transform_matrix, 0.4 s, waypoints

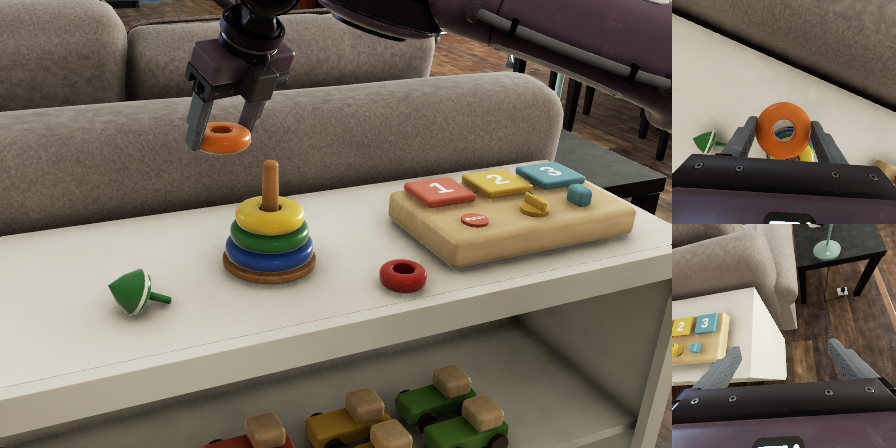R 422 -322 242, 67 11 -73, 2 -99 -13, 110. L 622 461 159, 38 13 -91, 32 -95 0, 66. Camera -239 738 462, 81 -41 -42, -43 -90 5
right matrix: 0.740 0.018 0.672 0.422 -0.071 -0.992 0.105 -0.322 0.669 -0.126 -0.733 0.242; gripper: 0.110
left matrix: 0.865 0.324 0.384 0.622 0.295 -0.946 0.135 0.461 0.407 -0.003 -0.914 0.159; gripper: 0.066

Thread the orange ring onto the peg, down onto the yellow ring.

right matrix: 0.739 0.018 0.673 0.422 -0.072 -0.992 0.105 -0.323 0.669 -0.126 -0.732 0.243
left matrix: 0.882 0.276 0.381 0.573 0.252 -0.961 0.113 0.420 0.398 -0.004 -0.917 0.173; gripper: 0.056
